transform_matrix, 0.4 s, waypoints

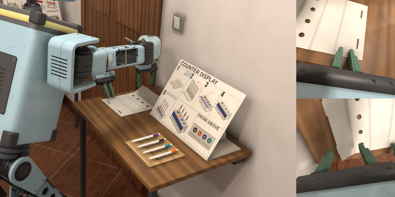R 651 -193 72, -1 1 -100, -91 42 1, 68. L 513 -72 18, -28 -61 -74, -91 42 0, 16. Base. Camera -890 -1028 849, 79 42 -44, 50 -86 8
right matrix: -0.418 -0.909 -0.005 0.651 -0.909 0.418 0.007 -0.193 -0.004 0.008 -1.000 0.072; gripper: 0.068
left matrix: -0.316 -0.906 -0.282 0.513 -0.668 0.423 -0.612 -0.072 0.674 -0.004 -0.739 0.018; gripper: 0.016
base: 0.000 0.000 0.000

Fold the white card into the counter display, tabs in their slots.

right matrix: -0.417 -0.898 0.141 0.685 -0.909 0.412 -0.064 -0.233 -0.001 -0.155 -0.988 0.054; gripper: 0.016
left matrix: -0.306 -0.914 -0.268 0.514 -0.693 0.406 -0.595 -0.072 0.653 0.004 -0.758 0.003
